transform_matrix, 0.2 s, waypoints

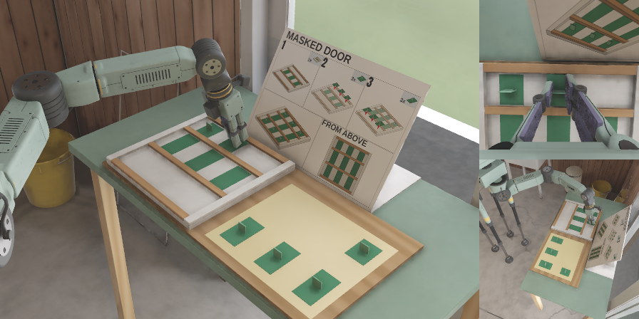R 851 277 51, 30 8 -95, 24 -97 -1, 21. Camera 273 -821 854, 39 72 -58, 88 -48 -1
matrix: 0.922 0.241 0.302 0.851 0.227 -0.970 0.081 0.277 0.313 -0.006 -0.950 0.051; gripper: 0.021

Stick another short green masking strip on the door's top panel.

matrix: 0.922 0.245 0.299 0.851 0.229 -0.969 0.088 0.277 0.312 -0.012 -0.950 0.048; gripper: 0.031
